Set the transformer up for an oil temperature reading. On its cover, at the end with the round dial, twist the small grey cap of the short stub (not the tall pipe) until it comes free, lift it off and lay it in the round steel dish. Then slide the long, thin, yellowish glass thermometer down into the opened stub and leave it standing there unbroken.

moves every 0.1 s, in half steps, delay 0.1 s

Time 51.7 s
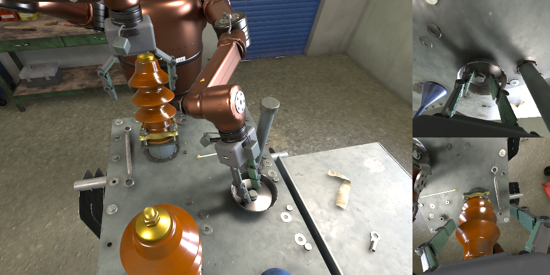C547 R460591374500600500405500470138e382541410 L531639331531592476561500579044e522578436

L483412517502486500479
L456414543504462503500
L431436571507438507500
L414466595508420512500e483458505
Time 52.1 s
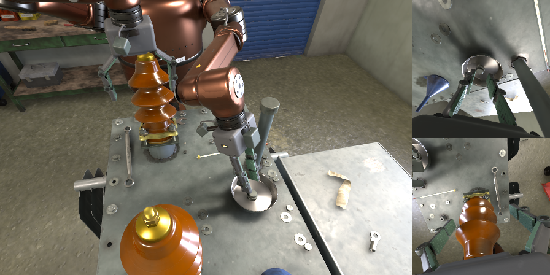C547 R460592374500600500405500470138e382541410 L530629332531592478558500582033e518573436

L412488610507412516500
L426508621504414521500
L441522626501420529500
L461540617499434530500e635484542
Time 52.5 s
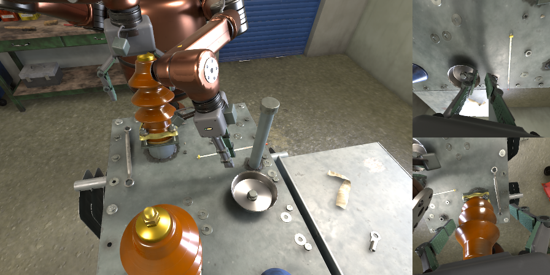C547 R460592374500600500405500470138e382541409 L515623349530595496513500599024e521566438

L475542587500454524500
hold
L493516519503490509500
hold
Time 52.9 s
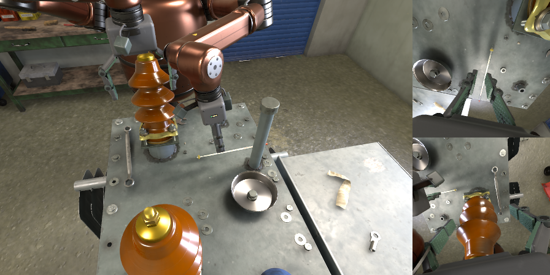C547 R461591375500600500405500470138e382541409 L510629365517598502483501598024e539564443

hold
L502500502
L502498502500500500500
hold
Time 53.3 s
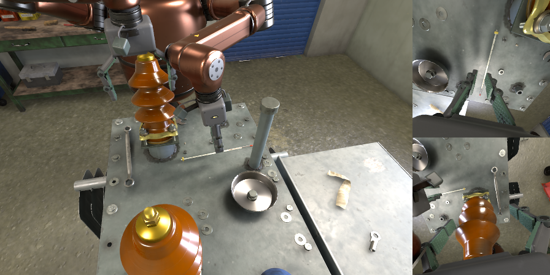C547 R460592374500600500405500470138e382541409 L510630365515599503481500598024e540564443

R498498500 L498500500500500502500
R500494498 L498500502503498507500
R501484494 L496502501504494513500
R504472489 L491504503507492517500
